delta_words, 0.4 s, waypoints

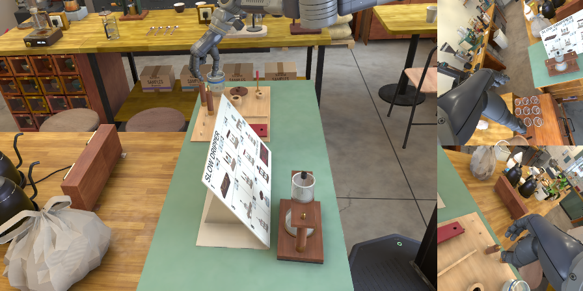R -81 530 1106, 1 100 0, -93 1 -38, 30, tips 14 24 125, 24 69 126, 6 69 126, -10 40 66, -22 39 59. L 382 264 395, 0 100 0, 97 0 24, 96, tips 15 12 123, 21 -106 124, 4 -106 125, -13 -107 122, -28 -104 102. Base. Camera 1613, -5 60 80, 100 8 0

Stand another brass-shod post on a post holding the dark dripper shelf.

R down 32 near 2 tipleft 1 open 1t500500500i500500500m500500500r500500500l500500500 L right 1 near 1 B500500500
